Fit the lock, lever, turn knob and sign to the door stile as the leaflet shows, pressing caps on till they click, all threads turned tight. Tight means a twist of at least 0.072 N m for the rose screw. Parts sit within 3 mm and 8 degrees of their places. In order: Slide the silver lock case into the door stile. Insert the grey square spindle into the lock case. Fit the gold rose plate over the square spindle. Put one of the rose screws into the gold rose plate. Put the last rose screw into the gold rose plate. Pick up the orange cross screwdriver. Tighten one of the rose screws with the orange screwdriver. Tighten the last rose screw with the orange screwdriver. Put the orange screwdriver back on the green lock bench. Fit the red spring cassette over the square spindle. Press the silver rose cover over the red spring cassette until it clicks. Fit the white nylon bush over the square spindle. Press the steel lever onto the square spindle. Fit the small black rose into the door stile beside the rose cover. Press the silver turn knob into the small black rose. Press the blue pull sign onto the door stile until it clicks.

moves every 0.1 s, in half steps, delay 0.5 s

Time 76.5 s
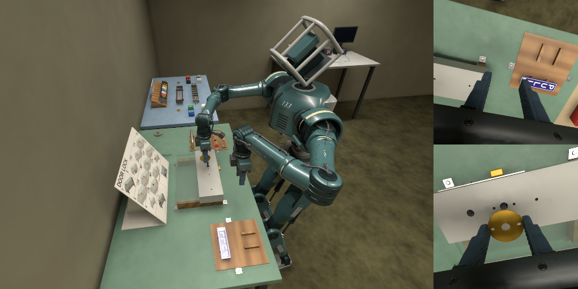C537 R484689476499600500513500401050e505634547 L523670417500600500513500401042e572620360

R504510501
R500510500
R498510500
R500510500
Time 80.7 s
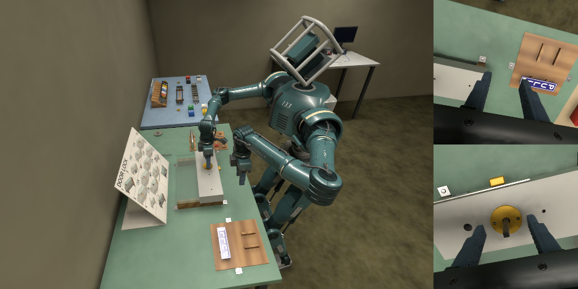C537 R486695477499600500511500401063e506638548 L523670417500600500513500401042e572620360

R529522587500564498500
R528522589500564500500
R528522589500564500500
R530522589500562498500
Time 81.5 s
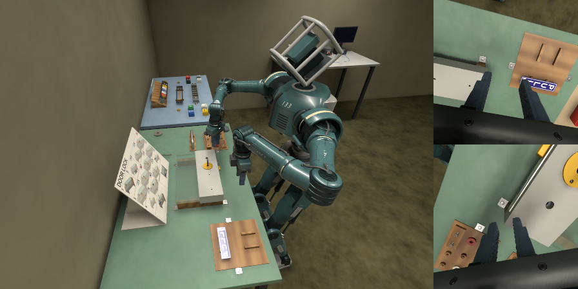C537 R498693511499600500433499426023e514637581 L523670417500600500513500401042e572620360

R524530576500556498500
R520534561500544498500
R511536536500526500500
R504534513
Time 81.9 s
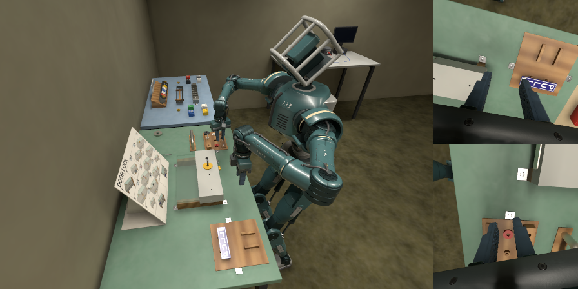C537 R505698530500600500406500466023e527639599 L523670417500600500513500401042e572620360

R500520500
hold
hold
R500500500
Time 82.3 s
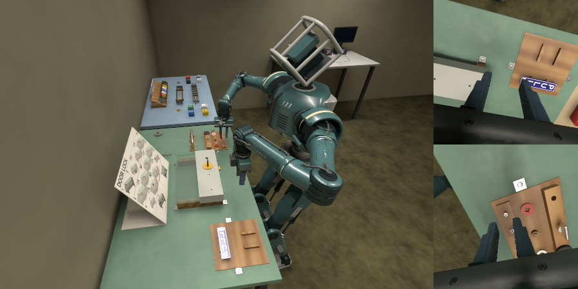C537 R510705546500600500400500503023e541638611 L523670417500600500513500401042e572620360

R500502500
R498514500500506500500
R498528500500514498500
R498536500500512498500
R498540500500508500500e493508493
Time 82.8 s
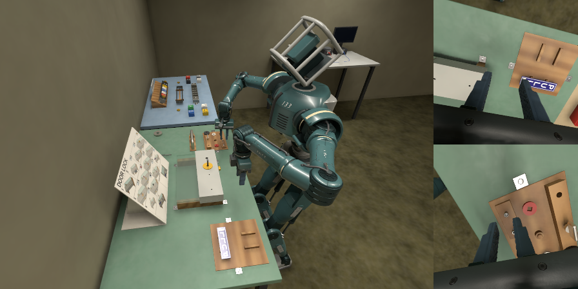C537 R510708546500600500400500505023e543639612 L523670417500600500513500401042e572620360

R498534498
R500522498
R502512500
hold
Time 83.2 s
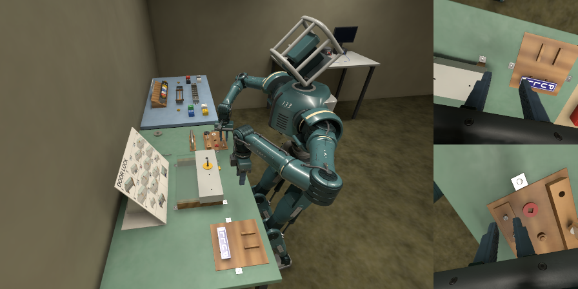C537 R510712546501600500401501511023e542640611 L523670417500600500513500401042e572620360

hold
R500500500500500500477
hold
hold
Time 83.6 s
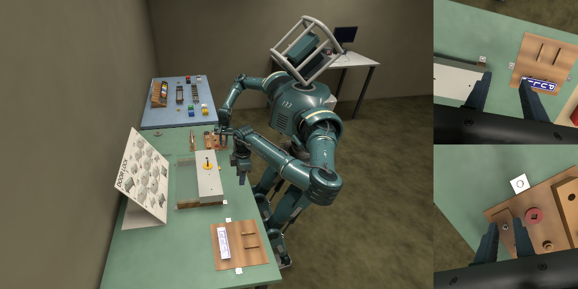C537 R510719546500600500401500513023e541642610 L523670417500600500513500401042e572619360

hold
hold
hold
hold
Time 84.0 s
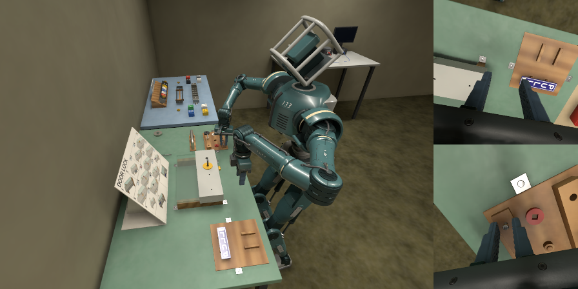C537 R510719546500600500401500513016e541642610 L523670417500600500513500401042e572619360

hold
R500476500
R498452498
R493434479
R486430456
R481440435
R476452420500498500500
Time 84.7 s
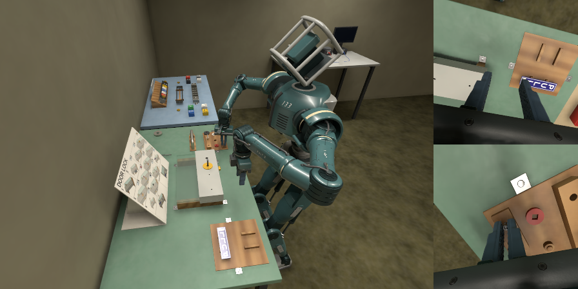C537 R510719546500600500401500513008e541642610 L523670417500600500513500401042e572619360

R475462414
R474466412
R474466410e436494421
R474466410500498500500
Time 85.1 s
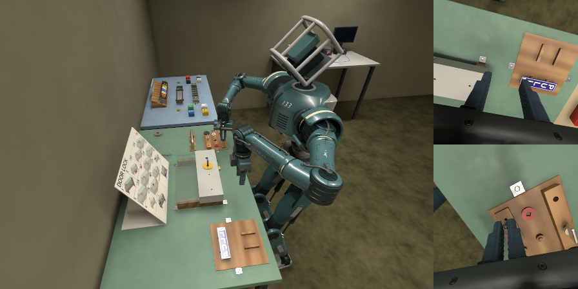C537 R508706541500600500401500513008e538640608 L523670417500600500513500401042e572619360

R474468412
R476468412
R476466412
R474466412500498500500
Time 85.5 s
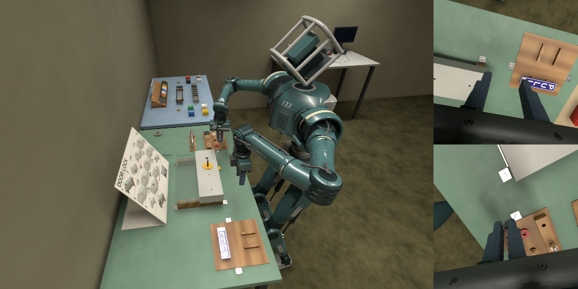C537 R502697523500600500401500512008e523641594 L523670417500600500513500401042e572619360

R474468412
R474472410
R474488410500498502500
R477508418
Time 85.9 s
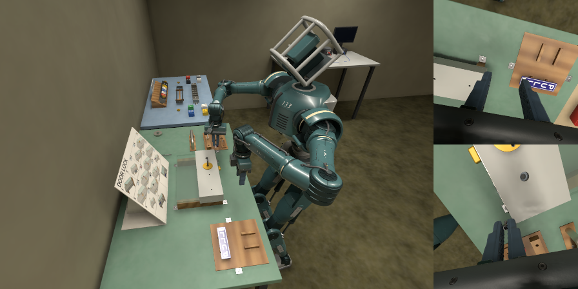C537 R496690503500600500401500511008e512639575 L523670417500600500513500401042e572620360

R485538446
R493560477
R497558496498500500500
R498540502
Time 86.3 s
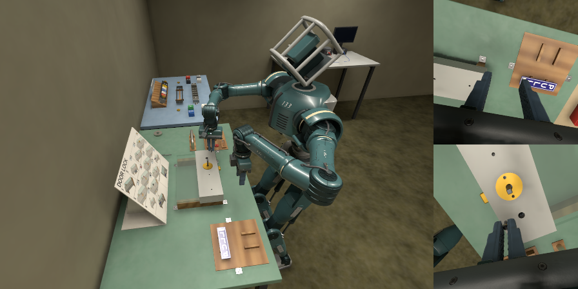C537 R490683484501600501401501510008e506635555 L523670417500600500513500401042e572620360

R500520502
hold
hold
R500500500
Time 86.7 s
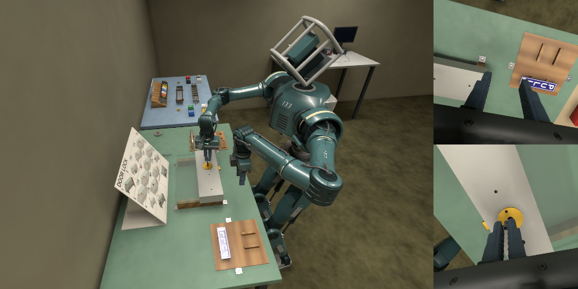C537 R487689471500600501400500510008e506637542 L523670417500600500513500401042e572620360

hold
R500504500
R500506500
R500506500
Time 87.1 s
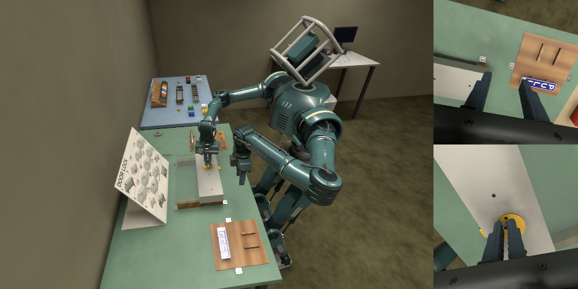C537 R487695471500600500400500510008e506640543 L523670417500600500513500401042e572620360

R500506500
R500508500
R498508500
R498508500
R500506500
R502506500
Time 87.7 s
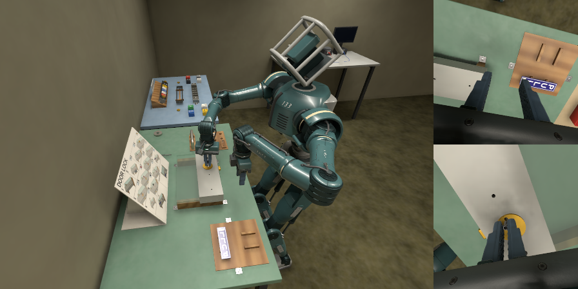C537 R487696471500600500400500510008e507641543 L523670417500600500513500401042e572620360

R502506500
R500508500
R500510500
R502512500
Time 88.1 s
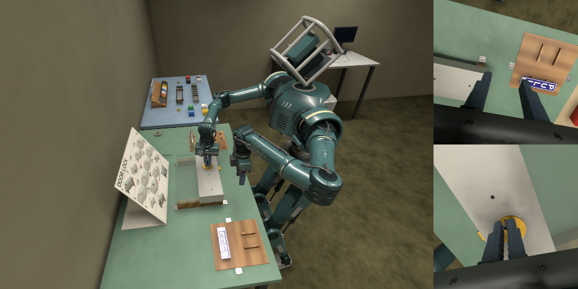C537 R486698471500600500400500510008e507641543 L523670417500600500513500401042e572620360

R500512500
R500510500
R500508500
R500508500
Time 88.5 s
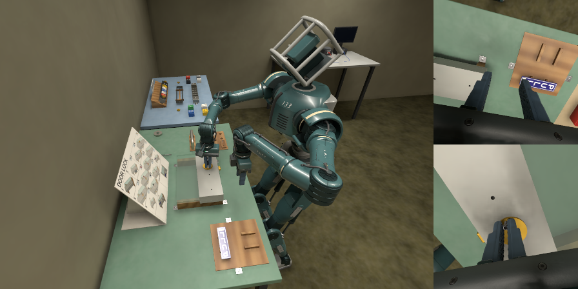C537 R487699471500600500400500510008e507642543 L523670417500600500513500401042e572620360

R500500500
hold
hold
hold
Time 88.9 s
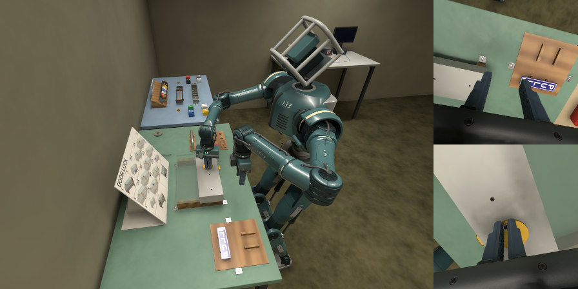C537 R487701472500600500400500510008e507643543 L523670417500600500513500401042e572620360

hold
hold
R500500500500500500514
hold
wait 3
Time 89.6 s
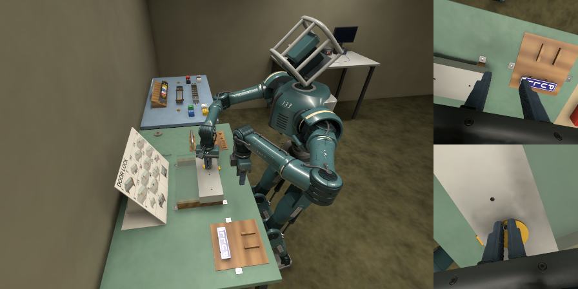C537 R487701472500600501400500510008e507643543 L523670417500600500513500401042e572620360

hold
R500478500
R500450500
R500424502
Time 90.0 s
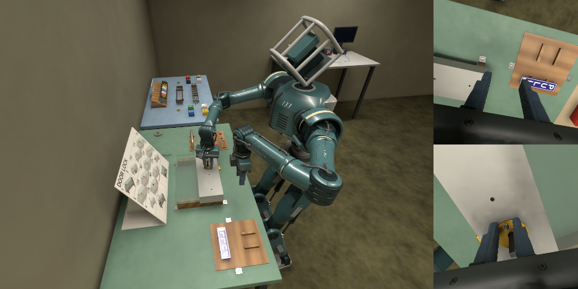C537 R487701472500600501400500510022e507643543 L523670417500600500513500401042e572620360

R501412506
R506416527
R511432550
R516468575
R520502589502502500500
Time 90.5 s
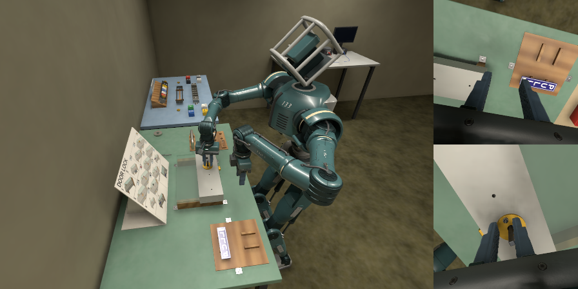C537 R487694472500600500400500510022e507641543 L523670417500600500513500401042e572620360

R524524594
R524530592
R524534592
R522534592500502500500
